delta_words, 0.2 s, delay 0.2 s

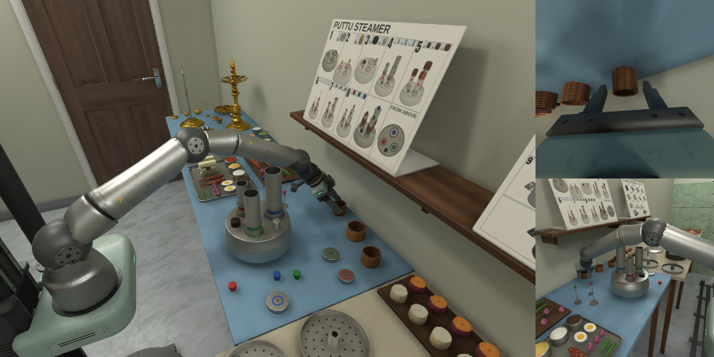R 229 631 837, 63 77 -9, 15 0 99, 64. Base. Camera 1510, -2 52 85, 100 4 0

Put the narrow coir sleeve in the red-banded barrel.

R right 1 down 2 ccw 1 close 23 B500500500
